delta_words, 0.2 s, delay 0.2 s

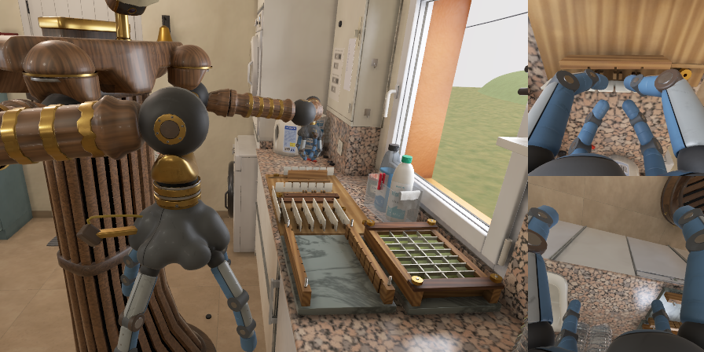R -104 373 413, 0 100 0, 45 0 89, 195, tips 0 -110 179, 109 0 179, 0 109 179, -109 0 179. L 263 560 1821, 0 100 0, -61 0 -79, 39, tips 0 30 179, 30 0 179, 0 -29 179, -29 0 179. Base. Camera 697, 1 35 94, 100 -4 0

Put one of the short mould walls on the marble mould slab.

R right 0 tipaway 0r500500500 L right 1 down 24 near 14 open 1t500500500i500500500m500499501r499500501 B500500500
